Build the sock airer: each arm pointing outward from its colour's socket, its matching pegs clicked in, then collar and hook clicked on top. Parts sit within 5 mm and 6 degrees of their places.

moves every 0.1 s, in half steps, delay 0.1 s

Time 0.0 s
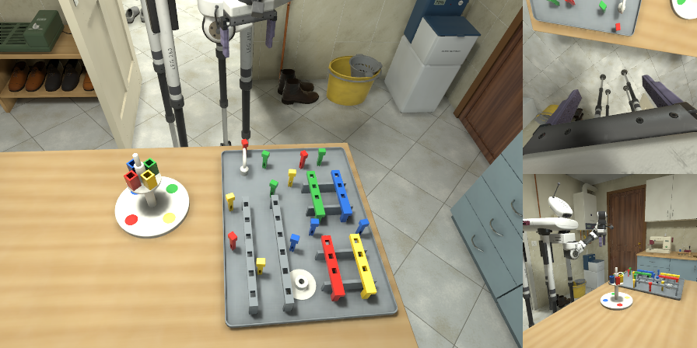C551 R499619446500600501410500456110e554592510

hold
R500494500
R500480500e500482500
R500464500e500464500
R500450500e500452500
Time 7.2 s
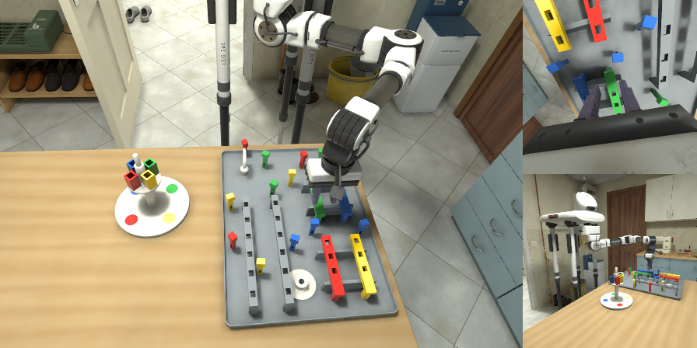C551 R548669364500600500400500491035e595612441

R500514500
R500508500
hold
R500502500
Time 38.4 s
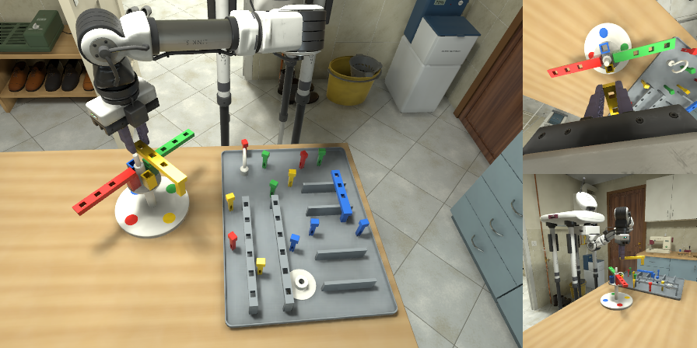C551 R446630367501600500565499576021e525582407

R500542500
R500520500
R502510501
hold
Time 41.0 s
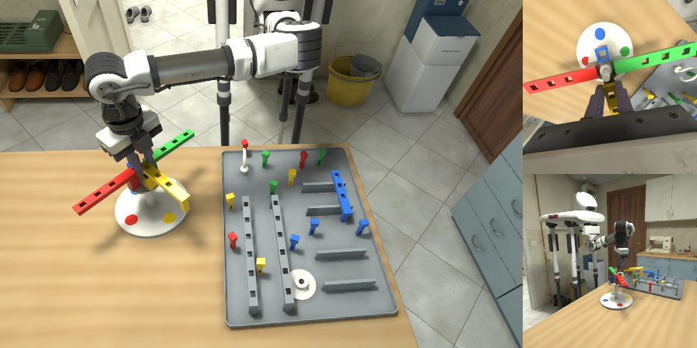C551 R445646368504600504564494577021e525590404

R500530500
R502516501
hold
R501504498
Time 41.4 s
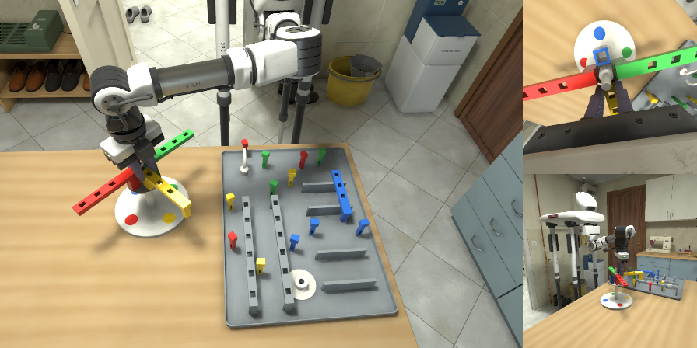C551 R445651368504600504564494577021e525592403

hold
R501504498500500500512
hold
hold
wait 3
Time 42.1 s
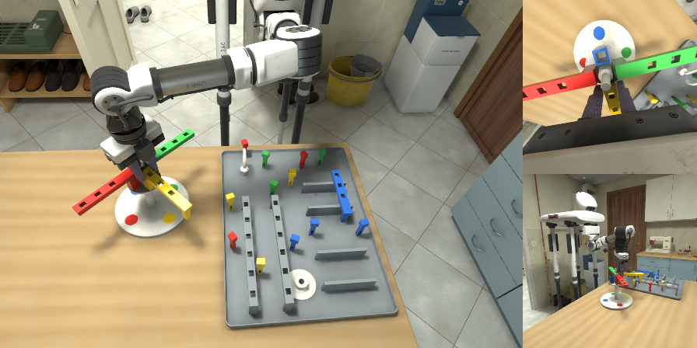C551 R445652368504600504564494577033e525592403

hold
hold
hold
hold
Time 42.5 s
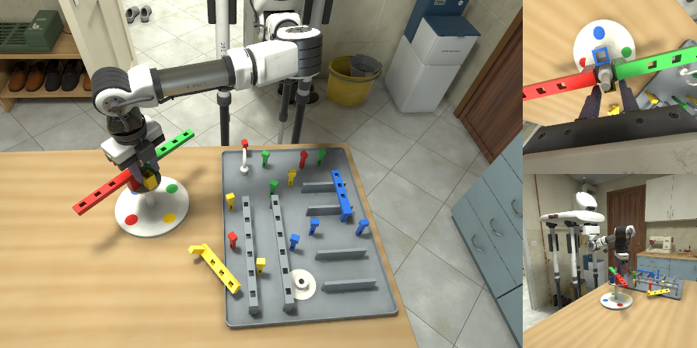C551 R445652368504600504564494577033e525592403

hold
hold
hold
hold
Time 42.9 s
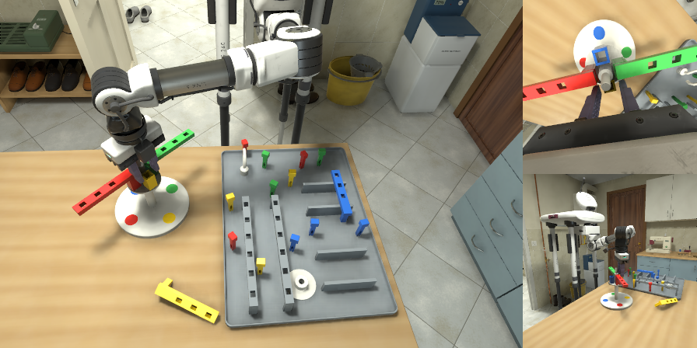C551 R445652368504600504564494577033e525592403

hold
hold
hold
R498488499
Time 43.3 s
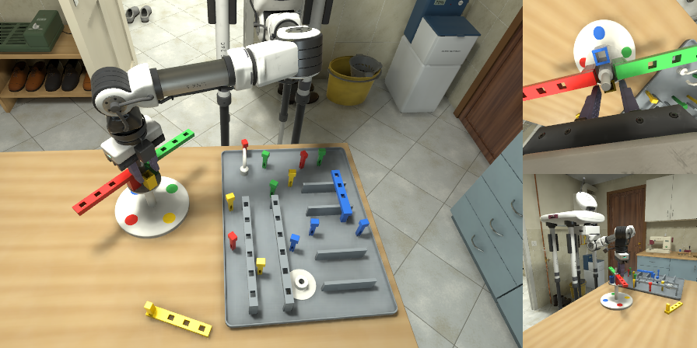C551 R445652368504600504564494577033e525592403

R498472499
R501446498500504500500
R507428495500510500500
R517422491500522500500
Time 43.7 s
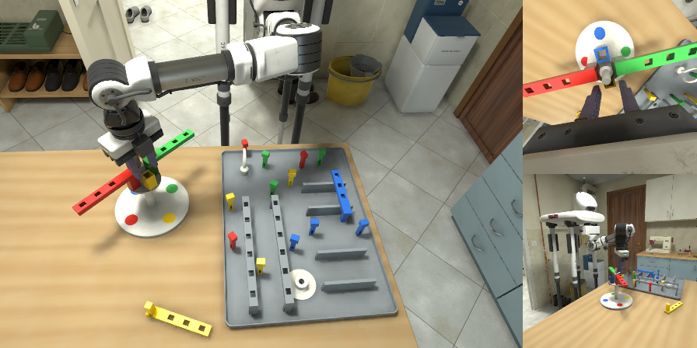C551 R445646367504600504565494576033e525590404

R533428488499532502500
R549442483499538502500
R561458482499540502500
R566476481499540502500
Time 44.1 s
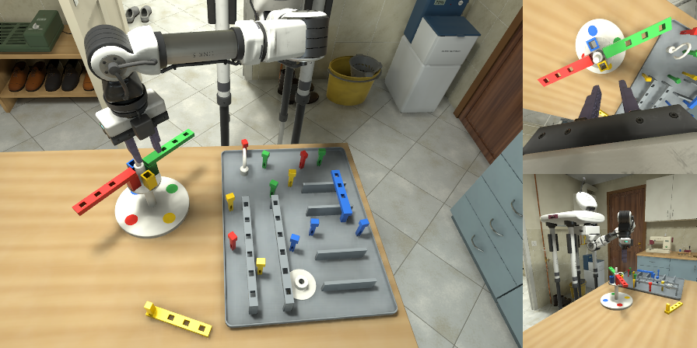C551 R451631365504600503579495561033e528584406

R568486482499538502500
R569496481500538500500
R569504481500540500500e552518506
R570510479500540500500
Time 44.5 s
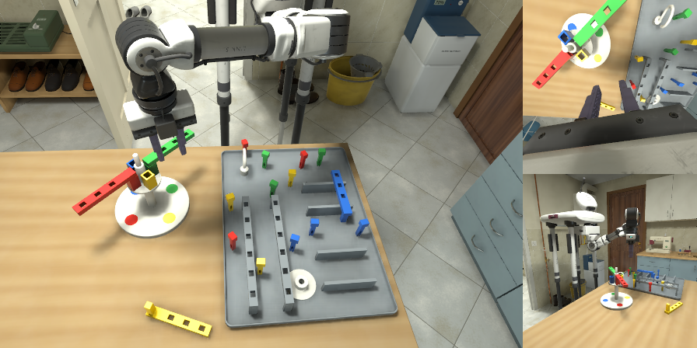C551 R465627361503600501593496537033e539584408

R570514479499538502500
R569516481499538502500
R569518481499538502500
R569520481500540500500
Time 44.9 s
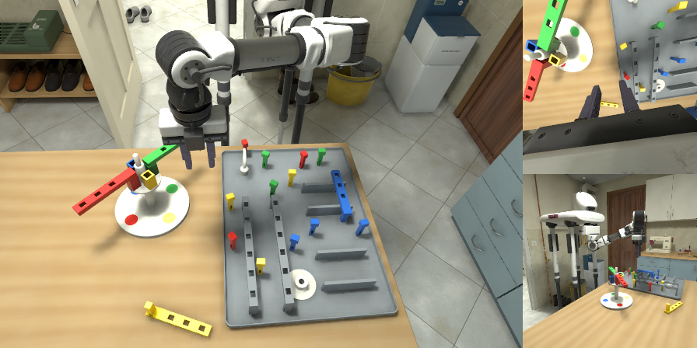C551 R480630357502600500599498510033e550589410

R567522480500540500500
R566524481500538500500
R566526481500538503500
R566526481500540503500
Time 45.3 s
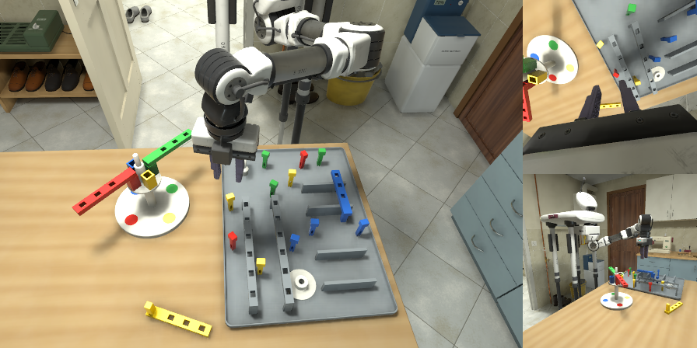C551 R494635353502600500598498482033e559593412

R566526481500538500500
R567528480500532500500
R567530480500526500500
R554524484500516500500
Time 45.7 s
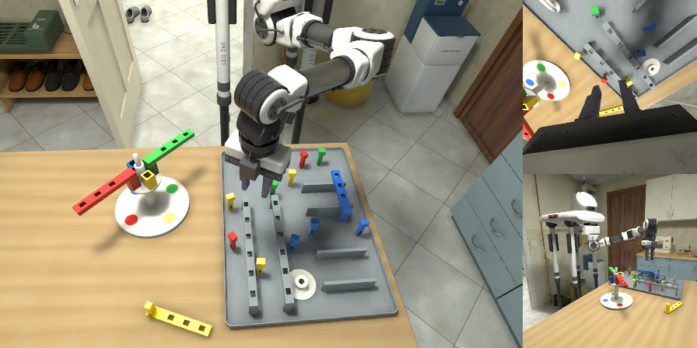C551 R507640349500600500590500457033e567598415

R534516489500510500500
R517508495500524500500
R506502499500546500500
R500500500500572500500
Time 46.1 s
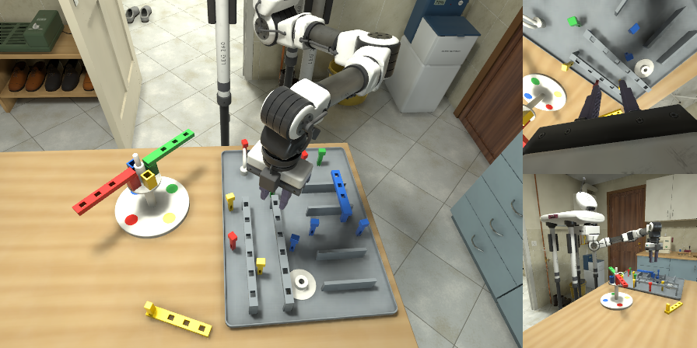C551 R516644347500600500583500445033e570601417

R498500499498590499500
R500500500498602499500
R499500502500608500500e500500500
R500500500501612498500e497492500
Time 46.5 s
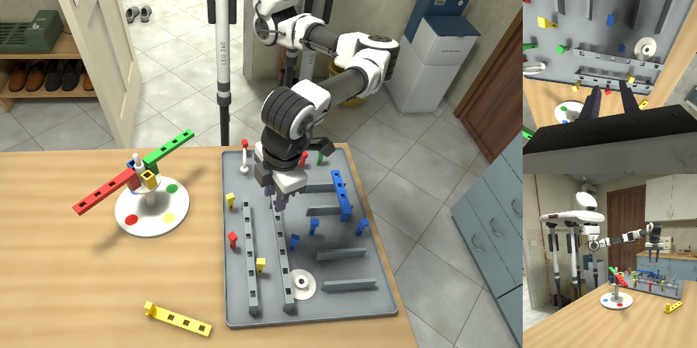C551 R516644347500600500538500407033e570602417

R500500500500614500500
R500500500500614500500
R500500500498610499500
R500500500498598499500
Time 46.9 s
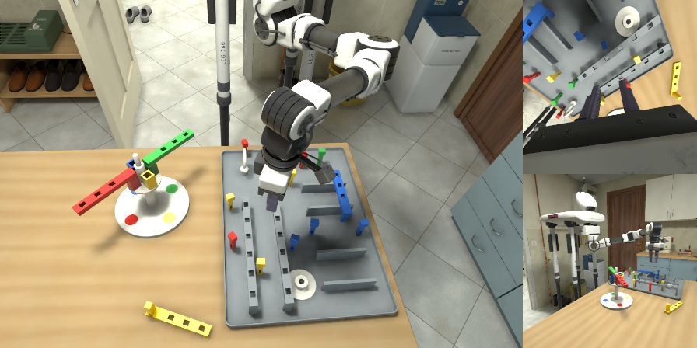C551 R516644347500600500460500408033e570603417

R500500500500584500500
R500500500500564500500
R500500500500546500500e499490502
R500500500500526500500
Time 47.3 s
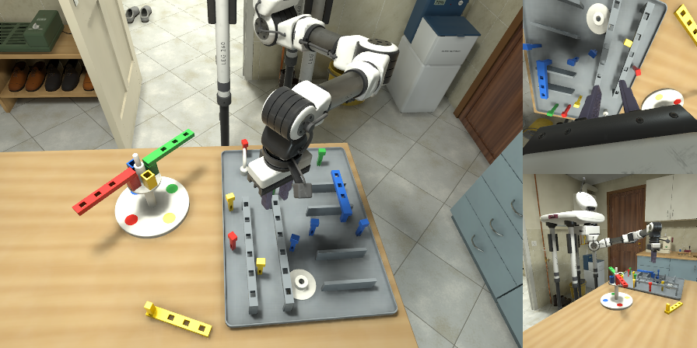C551 R516644347500600500415500448033e570604416

hold
hold
hold
B500498500
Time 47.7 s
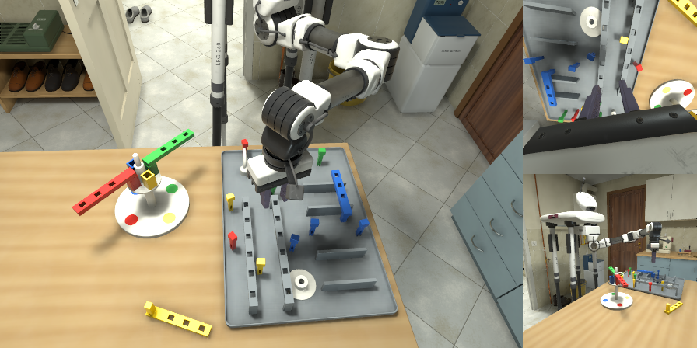C551 R516644347500600500409500458033e570603417

B501494500
B502487500
B503479500
B504473500
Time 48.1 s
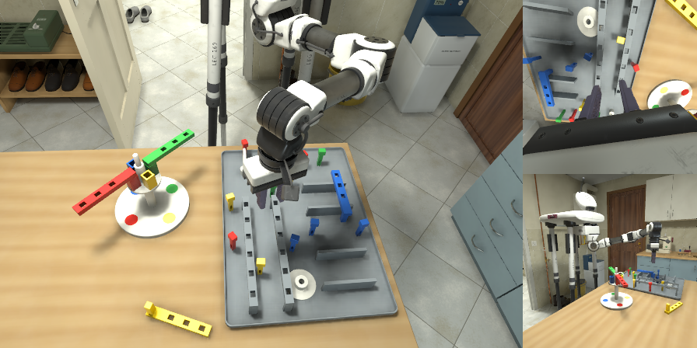C551 R513644346500600500409500458033e568603416

B505468500
B505464500
B506460500
B506458500
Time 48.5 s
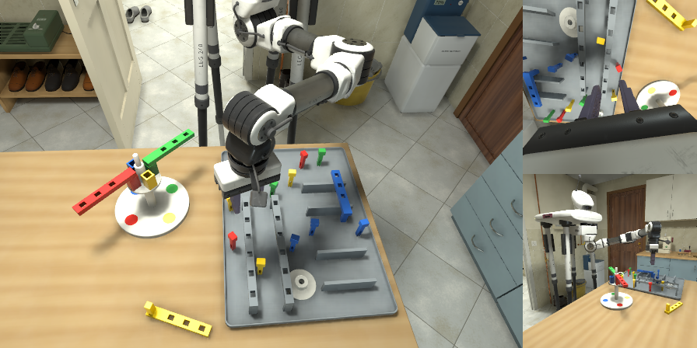C551 R501644343500600500409500458033e556603413

B507457500
B506458500
B506460501
B505464501
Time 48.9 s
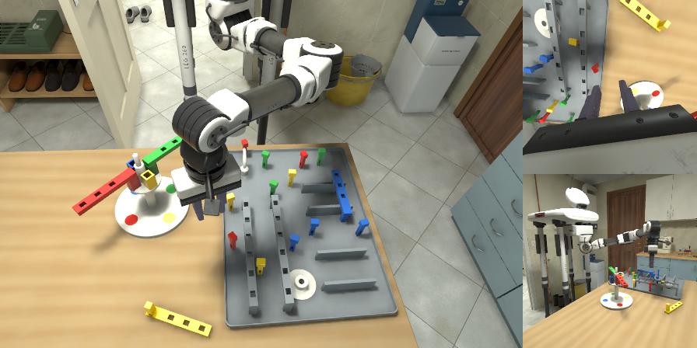C551 R484644339500600500409500458033e538603409

B505468500
B504473500
B503479500
B502486500
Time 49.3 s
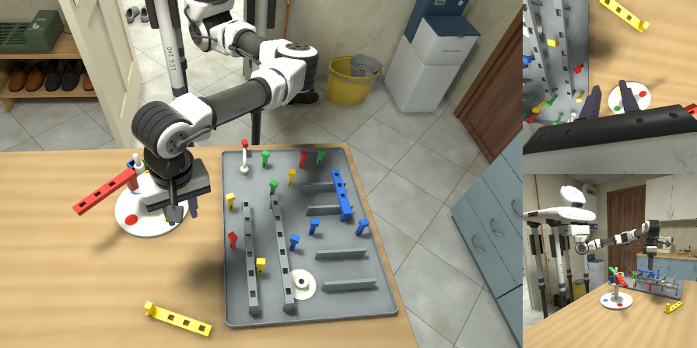C551 R469644335500600500409500458033e525603405

B501493500
hold
hold
hold
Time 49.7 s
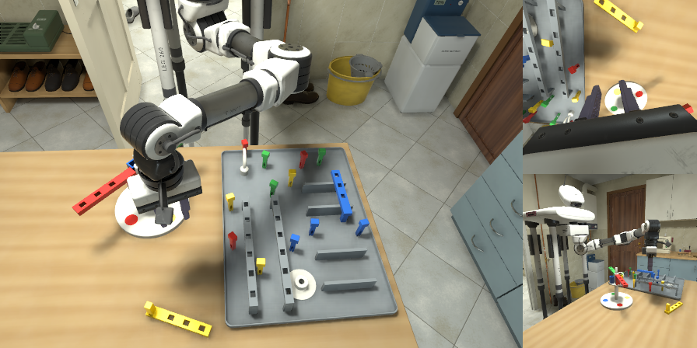C551 R467644335500600500409500458033e521603405

hold
R498508506498502499500
R498516512497504498500
R499520514493508497500
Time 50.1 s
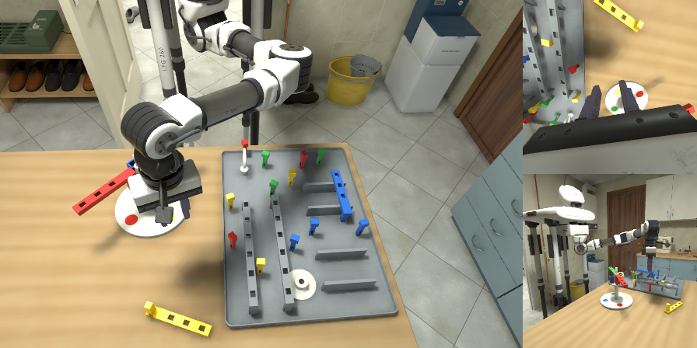C551 R467645335500600500409500458033e522603405

R497520513488512496494
R498518509488512496500
R498516503490512497500
R495518496488512496500
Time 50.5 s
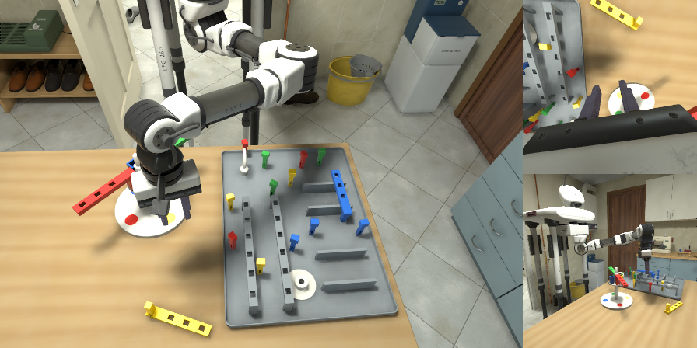C551 R466649338503600492406500465033e525604407

R495522491484514495500
R494524488481518495500
R492524484481522495500
R492524481480522497500
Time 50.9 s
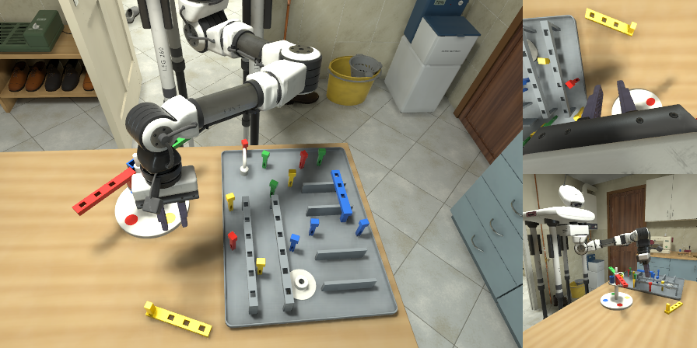C551 R465654336504598480403500477027e528606409

R492524478478520495500
R493524477477520497500
R490522477478522498500
R492522478478522498500
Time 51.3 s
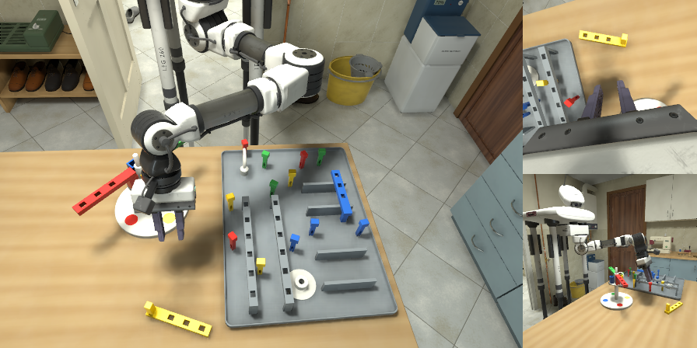C551 R463659331503594465400500492027e530609410

R490522477477522500500
R492522475479520501500
R492520475479520501500
R492520475478520503500
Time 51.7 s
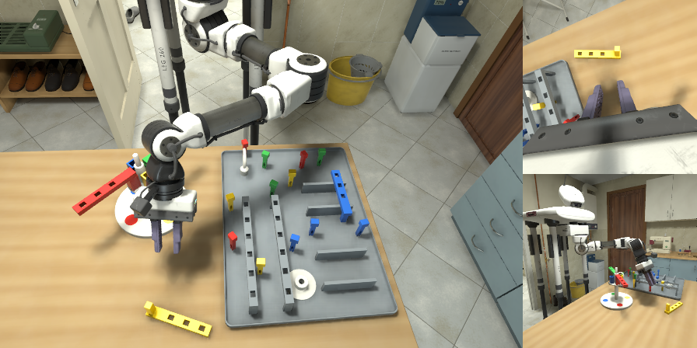C551 R461663326496587451400500507027e533613412

R489520476478522503500
R490520477479522504500
R490520477479520504500
R489520476481518505500
